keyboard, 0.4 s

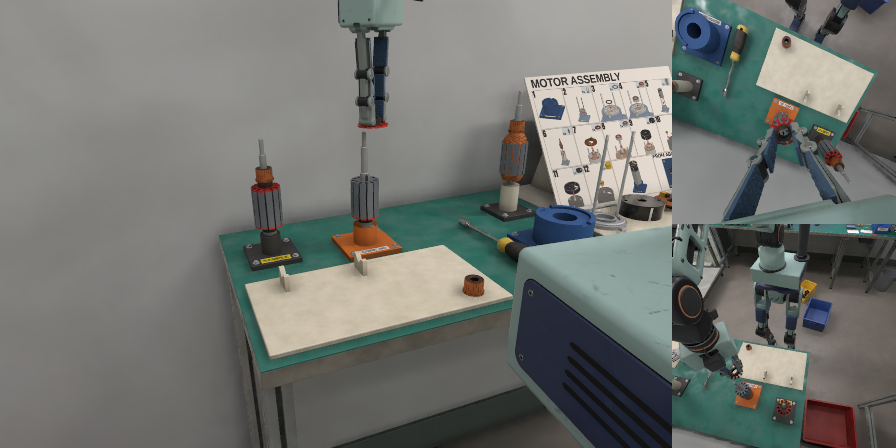R 55 117 753, 0 100 0, -54 0 -84, 25. Base. Camera 362, -1 38 92, 100 4 0

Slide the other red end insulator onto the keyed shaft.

> a10 f2 w21 q6 x25
